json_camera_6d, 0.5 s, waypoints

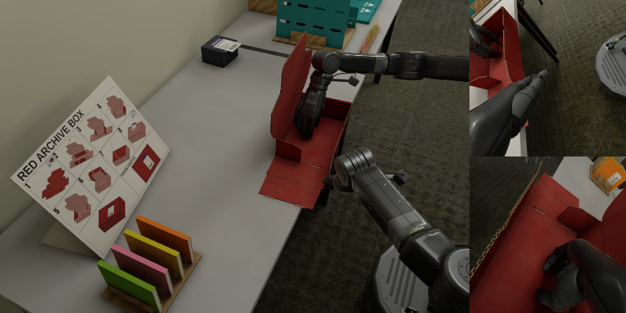R 261 -94 1308, 11 63 77, -54 69 -48, 30, tips 15 24 125, 21 70 125, 4 70 125, -12 70 122, -27 72 110. L 286 140 1015, -1 86 50, -17 49 -85, 30, tips 55 -104 74, 27 -144 97, 5 -154 102, -18 -145 97, -40 -123 85. Base. Camera 1647, -3 -72 -69
{"right": {"position": [0.261, -0.094, 1.308], "rotation": [0.832, 0.364, -0.419, -0.543, 0.688, -0.481], "gripper": 0.030, "thumb": [0.015, 0.024, 0.125], "index": [0.021, 0.070, 0.125], "middle": [0.004, 0.070, 0.125], "ring": [-0.012, 0.070, 0.122], "little": [-0.027, 0.072, 0.110]}, "left": {"position": [0.286, 0.140, 1.015], "rotation": [0.985, 0.098, -0.141, -0.171, 0.495, -0.852], "gripper": 0.030, "thumb": [0.055, -0.104, 0.074], "index": [0.027, -0.144, 0.097], "middle": [0.005, -0.154, 0.102], "ring": [-0.018, -0.145, 0.097], "little": [-0.040, -0.123, 0.085]}, "base": [0.000, 0.000, 0.000]}

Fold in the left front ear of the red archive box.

{"right": {"position": [0.261, -0.089, 1.314], "rotation": [0.830, 0.365, -0.422, -0.544, 0.695, -0.470], "gripper": 0.037, "thumb": [0.015, 0.024, 0.125], "index": [0.021, 0.082, 0.127], "middle": [0.004, 0.069, 0.126], "ring": [-0.012, 0.070, 0.122], "little": [-0.027, 0.072, 0.110]}, "left": {"position": [0.232, 0.110, 1.040], "rotation": [0.973, 0.134, -0.189, -0.230, 0.458, -0.859], "gripper": 0.029, "thumb": [0.056, -0.104, 0.074], "index": [0.027, -0.144, 0.097], "middle": [0.005, -0.154, 0.101], "ring": [-0.017, -0.145, 0.098], "little": [-0.040, -0.123, 0.085]}, "base": [0.000, 0.000, 0.000]}
